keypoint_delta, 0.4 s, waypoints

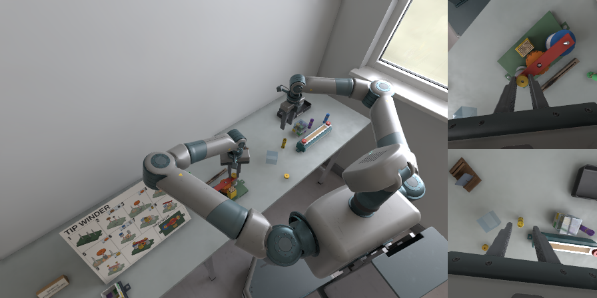R 330 905 911, 0 100 0, 78 0 63, 48. L 41 974 635, 0 100 0, -100 0 -9, 27. Base. Camera 1077, -1 77 63, 100 1 0

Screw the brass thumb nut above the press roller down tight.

R500500501501500499501501498 L500500500483500499517500501 B500500499
